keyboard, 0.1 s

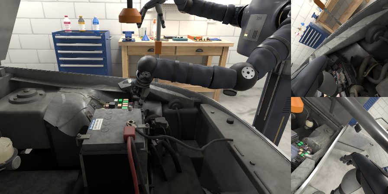R 29 39 931, 0 100 0, -100 0 -5, 96, tips 15 -12 123, 21 106 124, 4 106 125, -13 107 122, -28 104 102. L -18 347 706, -20 98 1, 5 2 -100, 15, tips 12 -26 124, 15 -69 125, 6 -45 63, -10 -44 56, -22 -42 51. Camera 1173, 1 41 91, 100 -1 0

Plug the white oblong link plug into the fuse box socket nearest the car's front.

L> a1 r2 l1 x15
